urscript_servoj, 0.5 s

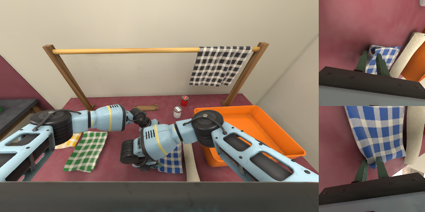R joints 82 -10 -114 84 77 -98 101, 289 16 823, 1 -49 -87, 1 -87 49, 24. L joints 82 22 -103 80 -85 42 -130, 469 10 826, -1 -50 -87, 0 -87 50, 24. Torso joints 502. Base. Head 0 45. Camera 116 0 1429, 71 0 -70, 0 -100 0
servoj([1.4287, -0.1822, -1.9903, 1.4659, 1.3447, -1.7040, 1.7568]) # right
rq_move(201) # right
servoj([1.4301, 0.3876, -1.7975, 1.3922, -1.4753, 0.7386, -2.2648]) # left
rq_move(200) # left
set_torso([0.502])
set_base([0.000, 0.000, 0.0000])
set_head([0.0013, 0.7815])

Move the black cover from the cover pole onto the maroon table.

servoj([1.4382, -0.1588, -1.9432, 1.5116, 1.3169, -1.6195, 1.7634]) # right
servoj([1.5212, 0.3866, -1.8832, 1.4341, -1.5204, 0.8101, -2.1534]) # left
